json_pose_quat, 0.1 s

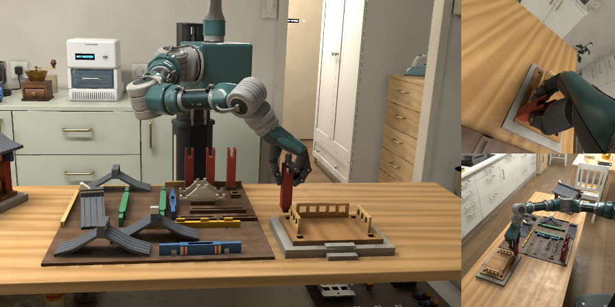R 670 -146 123, -3 1 -100, 45 89 0, 19, tips 15 30 125, 24 64 126, 6 65 125, -10 42 56, -22 42 51. Base. Camera 1577 -860 480, -82 51 -25, 52 86 3
{"arm": {"position": [0.670, -0.146, 0.123], "rotation": [0.017, -0.230, -0.973, -0.002], "gripper": 0.019, "thumb": [0.015, 0.030, 0.125], "index": [0.024, 0.064, 0.126], "middle": [0.006, 0.065, 0.125], "ring": [-0.010, 0.042, 0.056], "little": [-0.022, 0.042, 0.051]}, "base": [0.000, 0.000, 0.000]}

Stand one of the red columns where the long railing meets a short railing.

{"arm": {"position": [0.678, -0.147, 0.119], "rotation": [0.013, -0.231, -0.973, -0.002], "gripper": 0.004, "thumb": [0.017, 0.046, 0.120], "index": [0.023, 0.055, 0.123], "middle": [0.006, 0.059, 0.122], "ring": [-0.010, 0.042, 0.057], "little": [-0.021, 0.041, 0.051]}}
